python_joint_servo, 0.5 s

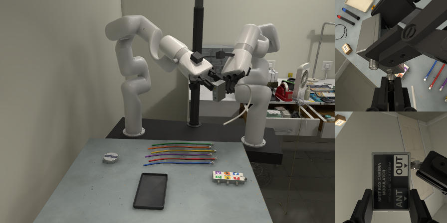R joints 58 -15 -2 130 51 -1 143, 430 102 371, 52 75 -41, -74 63 21, 44. L joints 4 -57 17 149 26 42 -47, 391 163 344, 66 -29 -70, -67 -65 -36, 8. Camera 1442 110 665, -91 -16 -38, -17 98 0
right.servo_j([1.009, -0.253, -0.036, 2.261, 0.882, -0.017, 2.494])
right.gripper.move(0.044)
left.servo_j([0.070, -0.996, 0.301, 2.605, 0.457, 0.734, -0.821])
left.gripper.move(0.008)

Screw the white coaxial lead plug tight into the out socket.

right.servo_j([1.011, -0.255, -0.040, 2.260, 0.884, -0.014, 2.490])
right.gripper.move(0.034)
left.servo_j([0.078, -0.927, 0.214, 2.548, 0.529, 0.827, -0.758])
left.gripper.move(0.020)
